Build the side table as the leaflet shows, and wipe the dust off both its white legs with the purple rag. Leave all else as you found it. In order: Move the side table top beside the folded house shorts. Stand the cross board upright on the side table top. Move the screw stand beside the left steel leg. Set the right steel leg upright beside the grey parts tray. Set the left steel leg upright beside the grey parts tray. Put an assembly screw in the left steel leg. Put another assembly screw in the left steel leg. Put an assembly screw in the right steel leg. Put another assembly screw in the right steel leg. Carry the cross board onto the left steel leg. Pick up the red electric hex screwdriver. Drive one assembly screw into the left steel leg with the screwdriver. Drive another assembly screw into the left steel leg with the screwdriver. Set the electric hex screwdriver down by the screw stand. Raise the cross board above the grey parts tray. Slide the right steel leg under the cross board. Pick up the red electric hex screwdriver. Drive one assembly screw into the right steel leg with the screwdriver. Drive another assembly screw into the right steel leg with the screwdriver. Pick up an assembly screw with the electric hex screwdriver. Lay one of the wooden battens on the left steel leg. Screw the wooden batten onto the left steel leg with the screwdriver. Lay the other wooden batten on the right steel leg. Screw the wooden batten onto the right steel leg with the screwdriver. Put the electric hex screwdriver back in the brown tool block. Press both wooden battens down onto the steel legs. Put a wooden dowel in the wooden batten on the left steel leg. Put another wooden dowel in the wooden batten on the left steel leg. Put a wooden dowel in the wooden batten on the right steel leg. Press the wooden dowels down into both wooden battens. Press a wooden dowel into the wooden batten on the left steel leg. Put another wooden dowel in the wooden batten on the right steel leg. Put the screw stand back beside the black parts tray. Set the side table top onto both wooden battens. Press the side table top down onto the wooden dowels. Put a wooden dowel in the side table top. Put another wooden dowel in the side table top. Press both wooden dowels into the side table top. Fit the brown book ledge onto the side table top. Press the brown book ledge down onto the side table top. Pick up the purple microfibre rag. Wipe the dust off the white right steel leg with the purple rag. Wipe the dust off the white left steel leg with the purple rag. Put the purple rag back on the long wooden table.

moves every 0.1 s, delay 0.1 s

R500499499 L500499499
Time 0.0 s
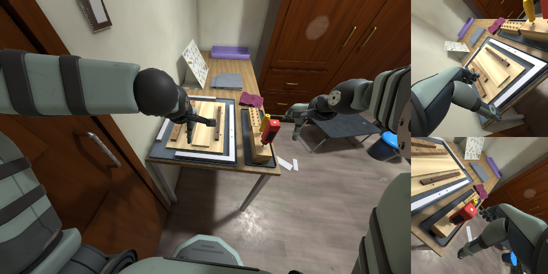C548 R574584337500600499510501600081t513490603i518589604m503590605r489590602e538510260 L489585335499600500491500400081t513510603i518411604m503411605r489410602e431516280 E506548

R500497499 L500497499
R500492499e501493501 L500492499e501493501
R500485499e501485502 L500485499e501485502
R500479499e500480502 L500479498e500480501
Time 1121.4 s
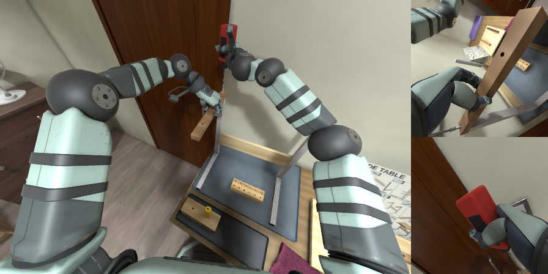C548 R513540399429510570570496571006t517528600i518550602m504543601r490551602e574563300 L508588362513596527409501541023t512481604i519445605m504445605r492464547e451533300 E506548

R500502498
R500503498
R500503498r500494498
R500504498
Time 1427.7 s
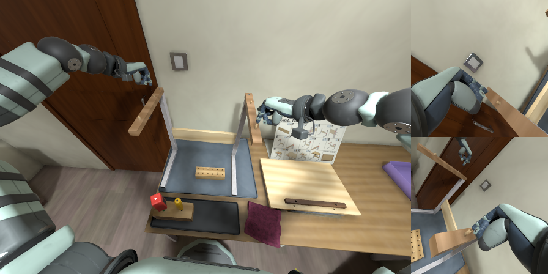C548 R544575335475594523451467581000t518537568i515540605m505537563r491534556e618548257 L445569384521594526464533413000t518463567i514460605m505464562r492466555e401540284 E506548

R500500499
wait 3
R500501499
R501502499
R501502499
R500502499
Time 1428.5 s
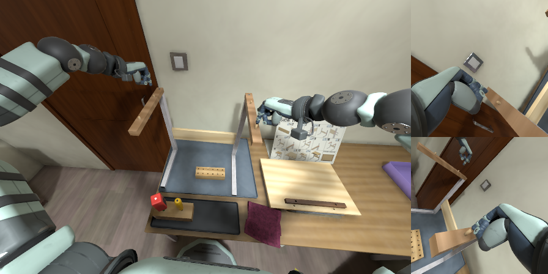C548 R545576335475594523451467581000t518537568i515540605m505537563r491534556e618549257 L445569384521594526464533413000t518463567i514460605m505464562r492466555e401540284 E506548

R500502499
R500502499
R500502498
R500503498
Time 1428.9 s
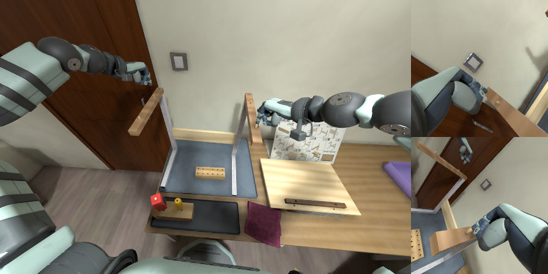C548 R544577335475594523451467581000t518537568i515540605m505537563r491534556e618549257 L445569384521594526464533413000t518463567i514460605m505464562r492466555e401540284 E506548

R500504499
R500505499
R500506499
R500507499
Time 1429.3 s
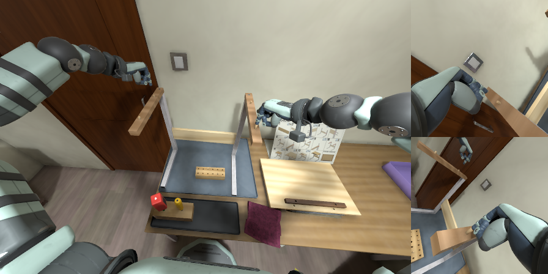C548 R544577336474594523451466580000t518537568i514541605m505537563r491534556e619550257 L445569384521594527464533413000t518463567i514460605m505464562r492466555e401540285 E506548

hold
hold
hold
Ri500499500
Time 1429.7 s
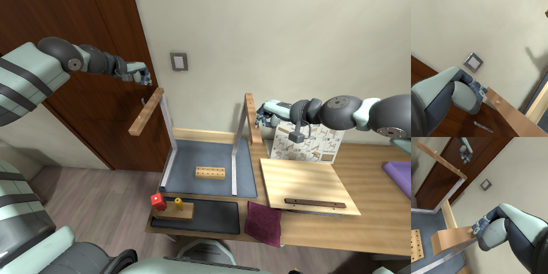C547 R544578336474594524451466580000t518537568i515540605m505537563r491534556e619550258 L445569384521594527464533413000t518463567i514460605m505464562r492466555e401540285 E506548

hold
hold
R501507498
R501509497
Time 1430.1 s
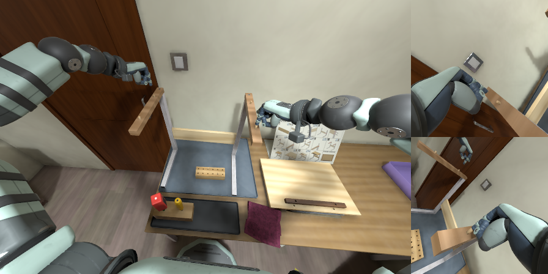C548 R545578336474594524451466580000t518537568i515540604m505537563r491534556e619550257 L445569384522594526464533413000t518463567i514460605m505464562r492466555e401540285 E506548

R501510498
R501511498499500499500
R501512499
R501514499
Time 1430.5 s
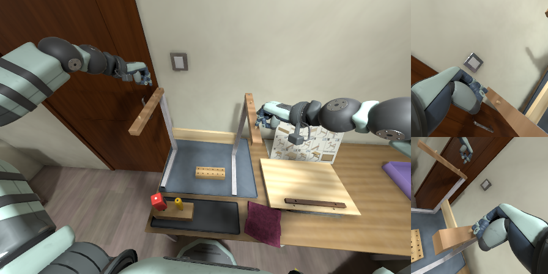C547 R545579336474593524451465580000t518537568i514540605m505537563r491534556e619551257 L445569384522594527464533413000t518463567i514460605m505464562r492466555e401540285 E506548

R501515499
R501515499
R501516499
R502516499
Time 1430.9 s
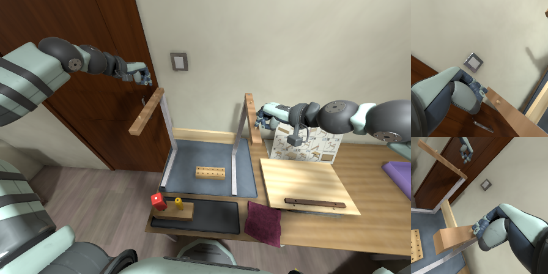C547 R545580336474593525451465580000t518537568i514540605m505537563r491534556e620551258 L445569385522594527464533413000t518463567i514460605m505464562r492466555e401540286 E506548

R502516499
hold
hold
hold
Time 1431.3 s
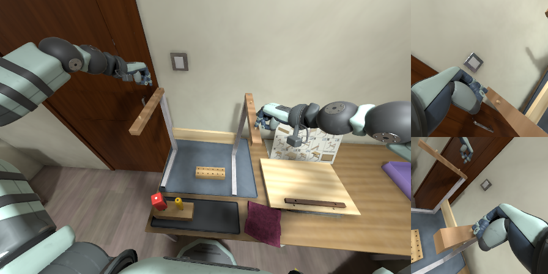C547 R545580336474593525451465580000t518537568i514540605m505537563r491534556e620552258 L445569385522594527464533413000t518463567i514460605m505464562r492466555e402540286 E506548

hold
R501509499
R501504499
R501499499
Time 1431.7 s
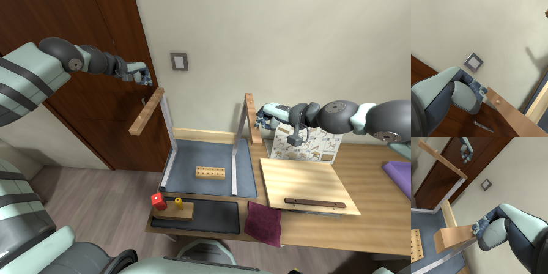C547 R545580336474593524451466580000t518537568i514540605m505537563r491534556e619551258 L445569385522594526464533413000t518463567i514460605m505464562r492466555e402540285 E506548

R501495498
R501491498
R500488498
R499490497i500501500
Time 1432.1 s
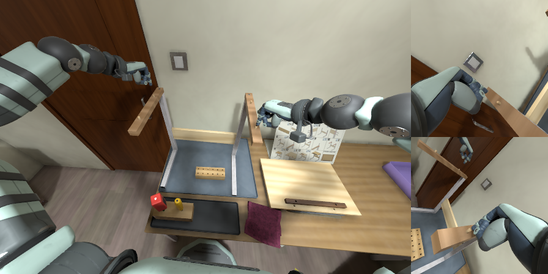C548 R545576335475594523451467581000t518537568i515539604m505537563r491534556e618549257 L445569384521594526464533413000t518463567i514460605m505464562r492466555e401540284 E506548

R499494498
hold
hold
Ri500501501
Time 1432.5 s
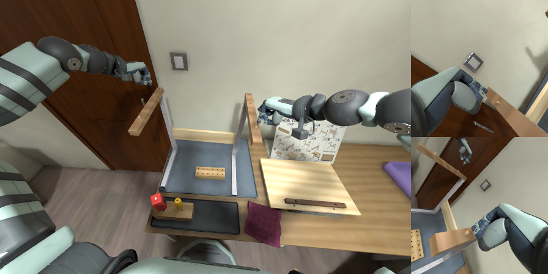C548 R545575335475594523451467581000t518537568i515538604m505537563r491534556e618548257 L445569384522594527464533413000t518463567i514460605m505464562r492466555e401540285 E506548

hold
hold
Ri499502501
hold
R501497499
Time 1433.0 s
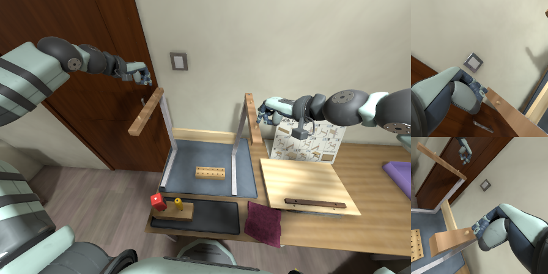C548 R545575335475594523451467581000t518537568i514541605m505537563r491534556e618548257 L445569384521594526464533413000t518463567i514460605m505464562r492466555e401540284 E506548

R503494499
R511490498498501499500e499499500
R524488496494501497500e500498497
R535495496492501496500
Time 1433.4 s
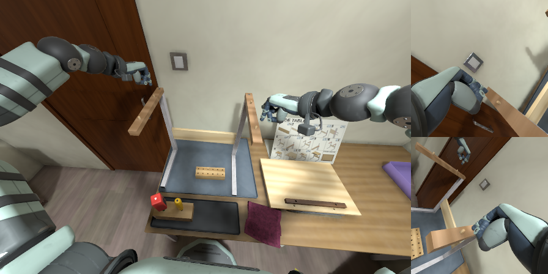C548 R550571335477595519451471582000t518537568i514540604m505537563r491534556e618547256 L445569384522594526464533413000t518463567i514460605m505464562r492466555e401540284 E506548

R541510495493501496500
R542528494494501496500
R538541494496500496500
R534548494498499497500
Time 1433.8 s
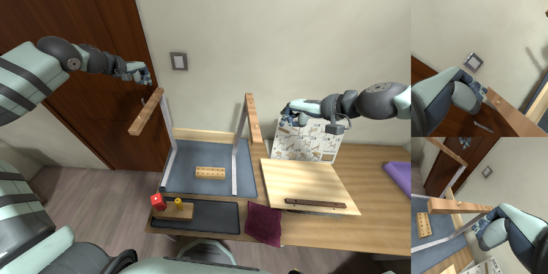C548 R566579333482598512451481585000t518537568i514540604m505537563r491534556e621550252 L445569384522594527464533413000t518463567i514460605m505464562r492466555e401540285 E506548

R532551494498499497500
R532551493498499497500
R532550493499499497500
R532550493499499497500
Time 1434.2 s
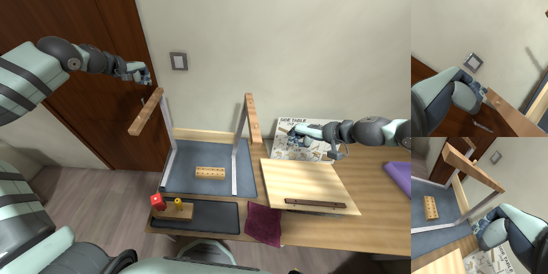C548 R580602331486599508448485584000t518537568i514540604m505537563r491534556e626562245 L445569384521594526464533413000t518463567i514460605m505464562r492466555e401540284 E506548

R532550493498498498500
R532550494498498498500
R531551494499499497500
R531551493499499497500
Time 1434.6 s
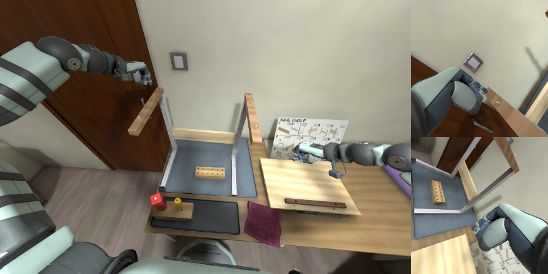C548 R596627328489599506446489583000t518537568i514540604m505537563r491534556e628571239 L445569384521594526464533413000t518463567i514460605m505464562r492466555e401540285 E506548

R531550493498499497500
R529551494498500497500
R526552494499500496500
R525553494499500496500
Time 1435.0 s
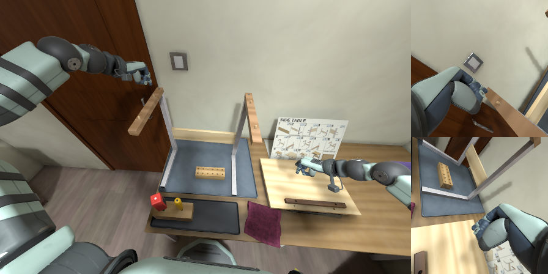C548 R609650326494600503445494583000t518537568i514540604m505537563r491534556e628574242 L445569384521594526464533413000t518463567i514460605m505464562r492466555e401540285 E506548

R523554494499501496500e497511520
R521552495499501496500e494515520
R517547496499501497500
R511540497499501498500
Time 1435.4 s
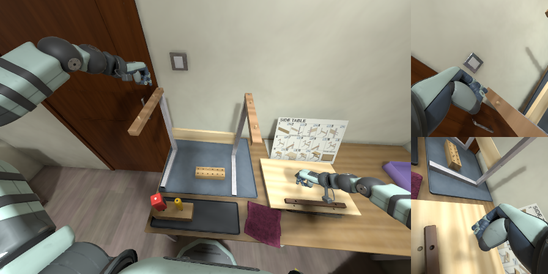C548 R619673324499600500445499584000t518537568i514540604m505537563r491534556e626580250 L445569384521594526464533413000t518463567i514460605m505464562r492466555e401540284 E506548

R505530498
R501520498
R500511498
R500504499
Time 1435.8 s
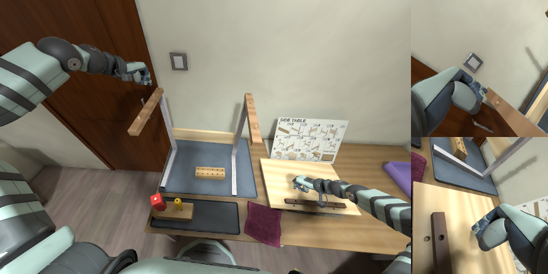C548 R620683323499600500446500584000t518537568i514540604m505537563r491534556e624585255 L445569384521594526464533413000t518463567i514460605m505464562r492466555e401540284 E506548

hold
hold
hold
R499499499
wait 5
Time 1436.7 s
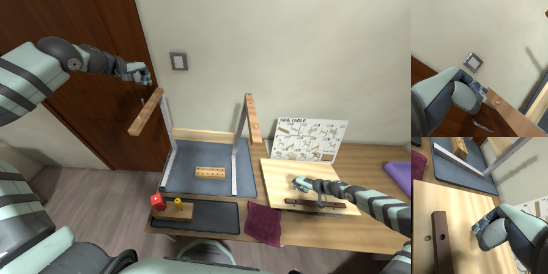C548 R620683323499600500446500584000t518537568i514540604m505537563r491534556e624585255 L445569384521594526464533413000t518463567i514460605m505464562r492466555e401540284 E506548

R499499499
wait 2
R496499490
R494499480
R494499476
R495499478
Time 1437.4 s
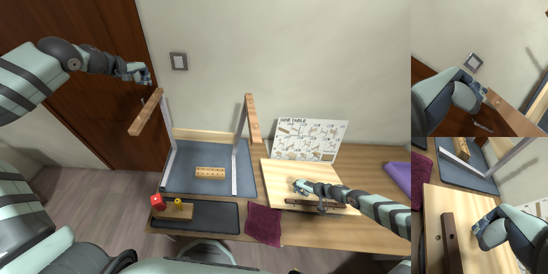C548 R619683318499600500446500584000t518537568i514540604m505537563r491534556e625584252 L445569384521594526464533413000t518463567i514460605m505464562r492466555e401540284 E506548

R497499486
hold
hold
hold
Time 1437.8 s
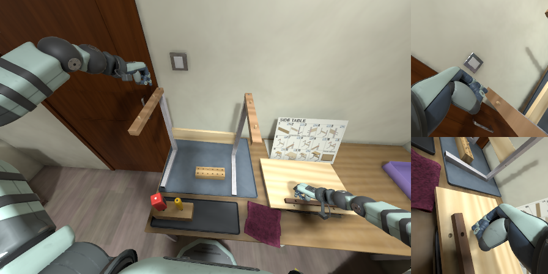C548 R618683314499600500446500584000t518537568i514540604m505537563r491534556e626583247 L445569384521594526464533413000t518463567i514460605m505464562r492466555e401540285 E506548

hold
hold
hold
R499499499
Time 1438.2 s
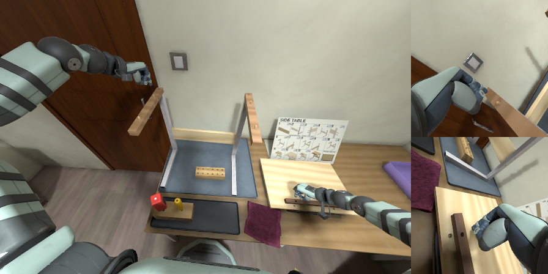C548 R618683314499600500446500584000t518537568i514540604m505537563r491534556e626583247 L445569384521594526464533413000t518463567i514460605m505464562r492466555e401540285 E506548

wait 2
L500500495
L500500490
L500500479
L500501468
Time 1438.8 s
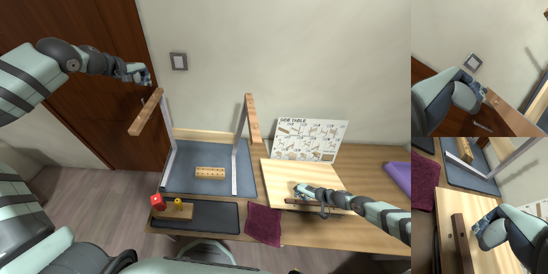C548 R618683314499600500446500584000t518537568i514540604m505537563r491534556e626583247 L445569381521594526464533413000t518463567i514460605m505464562r492466555e398540281 E506548

L500501461
L501501458
L502502458
L502502459
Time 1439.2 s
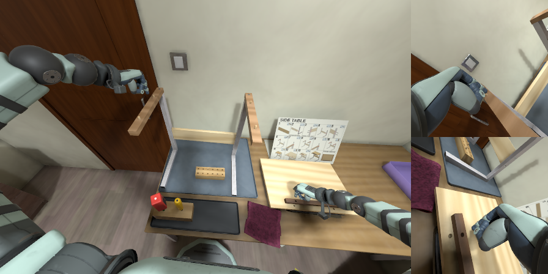C548 R618683314499600500446500584000t518537568i514540604m505537563r491534556e627583247 L446570365521594527464533413000t518463567i514460605m505464562r492466555e389544271 E506548

L502502459
L502502458
L501503459e487519486
L501505462e488523491
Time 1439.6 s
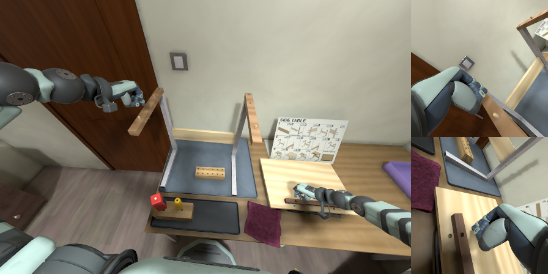C548 R618683314499600500446500584000t518537568i514540604m505537563r491534556e626583247 L447571347521594527464533413000t518463567i514460605m505464562r492466555e382551263 E506548

L500513472e490523494
L498520482
L498523491
L498522497
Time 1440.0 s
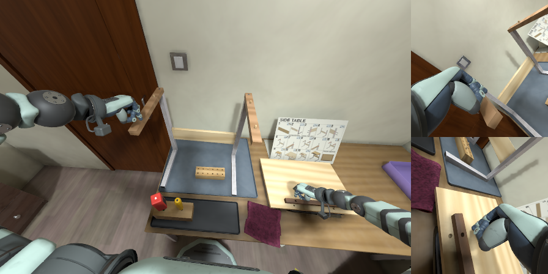C547 R618683314499600500446500584000t518537568i514540604m505537563r491534556e626583248 L446577337521594527464533413000t518463567i514460605m505464562r492466555e379560260 E506548

L498518499
L498514499
L499509499
L499504499
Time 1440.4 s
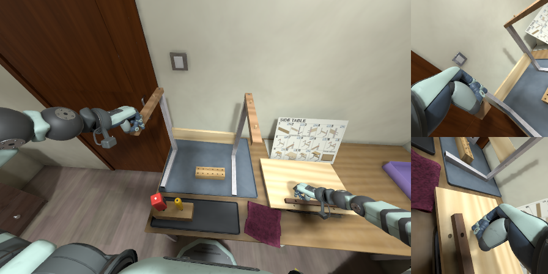C548 R618683314499600500446500584000t518537568i514540604m505537563r491534556e627583247 L446585337521594527464533413000t518463567i514460605m505464562r492466555e378564259 E506548

hold
L500500499
hold
hold
hold
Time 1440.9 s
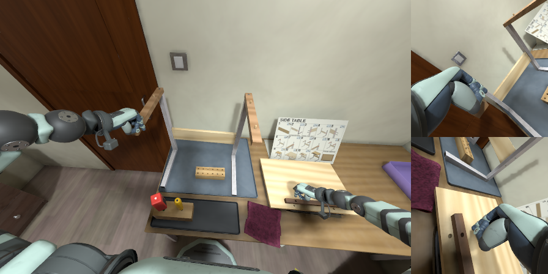C547 R618683314499600500446500584000t518537568i514540604m505537563r491534556e626583247 L446586337521594527464533413000t518463567i514460605m505464562r492466555e378564259 E506548

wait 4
L498500499
hold
hold
hold
L498499499
L496499499
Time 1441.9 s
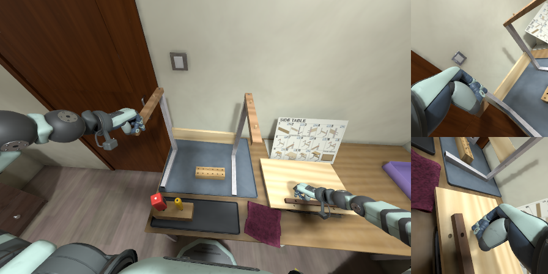C547 R618683314499600500446500584000t518537568i514540604m505537563r491534556e626583247 L446586337521594527464533413000t518463567i514460605m505464562r492466555e378564259 E506548

L496499499
L497499499
L497499499
L497500499
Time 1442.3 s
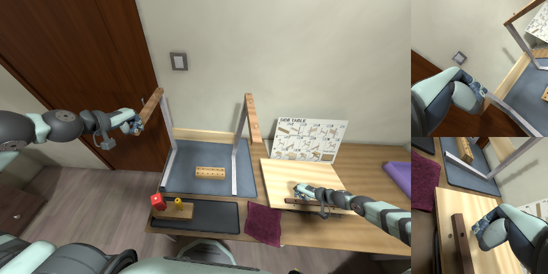C547 R618683314499600500446500584000t518537568i514540604m505537563r491534556e627583247 L444586337521594527464533413000t518463567i514460605m505464562r492466555e377565258 E506548

L497500499
L497500499
L498499499
hold
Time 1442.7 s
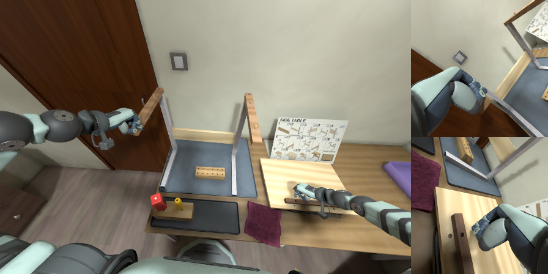C547 R618683314499600500446500584000t518537568i514540604m505537563r491534556e626583247 L443586337521594527464533413000t518463567i514460605m505464562r492466555e377566258 E506548

hold
hold
hold
L498500499
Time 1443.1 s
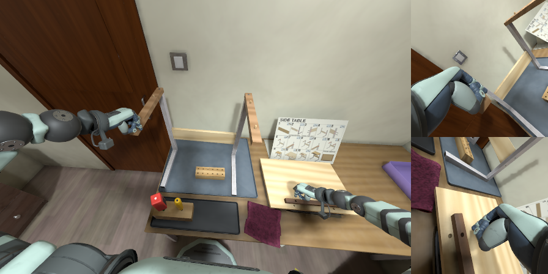C547 R618683314499600500446500584000t518537568i514540604m505537563r491534556e626583247 L443586337521594527464533413000t518463567i514460605m505464562r492466555e377566258 E506548

L497500499
L497499499i500499500
L497499499
L497500499
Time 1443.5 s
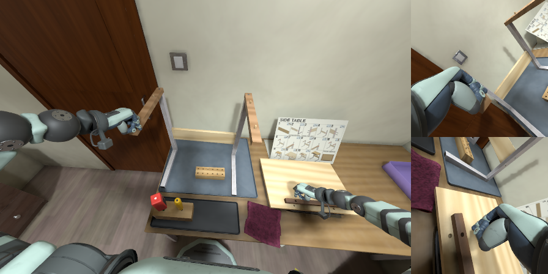C547 R618683314499600500446500584000t518537568i514540604m505537563r491534556e626583247 L442585337521594527464533413000t518463567i515461604m505464562r492466555e377566257 E506548

L496500499i500498501
hold
Li499498501
hold
